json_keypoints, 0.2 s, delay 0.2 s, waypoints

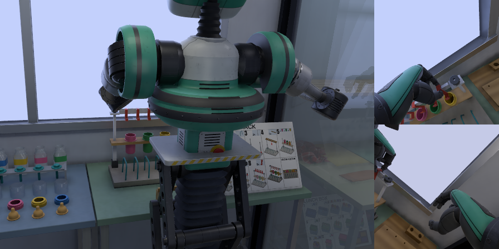R 510 -335 356, 40 7 -91, 90 16 41, 38, tips 15 20 124, 24 73 126, 7 73 125, -9 40 66, -21 39 60. L 572 -74 295, 1 -8 -100, -100 0 -1, 3, tips 15 -33 125, 16 -59 126, 7 -44 64, -10 -42 57, -21 -41 52. Base. Camera -945 391 724, 89 -33 -31, -32 -94 6
{"right": {"points": [461.9, -343.7, 466.0, 483.6, -339.6, 344.5, 535.9, -330.2, 368.1], "thumb": [14.5, 20.2, 124.1], "index": [23.6, 73.3, 125.9], "middle": [6.7, 73.4, 125.4], "ring": [-9.5, 40.0, 65.9], "little": [-21.0, 39.3, 59.5]}, "left": {"points": [570.9, -64.5, 415.0, 560.2, -74.0, 295.3, 583.5, -74.0, 295.5], "thumb": [15.2, -33.2, 125.0], "index": [15.6, -58.8, 126.0], "middle": [6.7, -44.3, 64.3], "ring": [-9.7, -42.1, 57.4], "little": [-21.4, -41.0, 52.3]}, "base": [0.0, 0.0, 0.000]}

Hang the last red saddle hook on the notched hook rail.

{"right": {"points": [461.9, -343.2, 465.9, 483.0, -339.2, 344.3, 536.0, -329.9, 368.0], "thumb": [14.7, 20.2, 124.1], "middle": [6.6, 74.0, 125.4], "ring": [-9.5, 39.9, 65.9], "little": [-21.5, 39.3, 58.6]}, "left": {"points": [570.0, -64.6, 407.1, 561.0, -74.1, 287.4, 581.0, -74.1, 287.5], "thumb": [16.1, -42.6, 122.5], "index": [16.8, -49.8, 123.5], "middle": [6.6, -44.2, 64.1], "ring": [-9.7, -42.2, 57.1], "little": [-21.1, -41.0, 52.3]}, "base": [0.0, 0.4, 0.000]}
